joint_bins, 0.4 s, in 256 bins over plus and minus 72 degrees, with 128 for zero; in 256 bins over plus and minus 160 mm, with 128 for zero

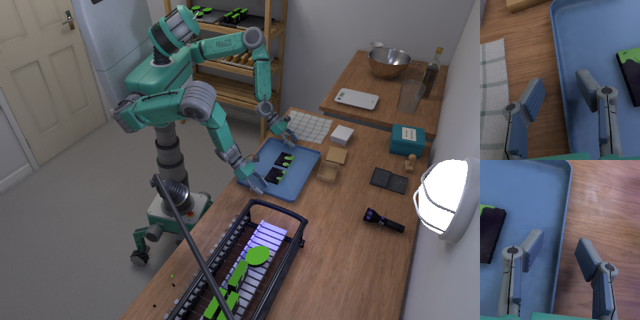R joints 121 14 21 122 -150 -58 -30, 551 -260 908, 75 -18 -64, -23 -97 0, 39. L joints 110 10 38 100 -151 -42 -58, 633 87 908, 75 -17 -64, -23 -97 0, 38. Torso joints 343. Base. Camera 734 -1293 1925, -20 74 -64, 97 25 -1

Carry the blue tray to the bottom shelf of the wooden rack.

126 127 128 127 128 127 129 87 127 128 128 127 127 128 129 84 128 128 128 128
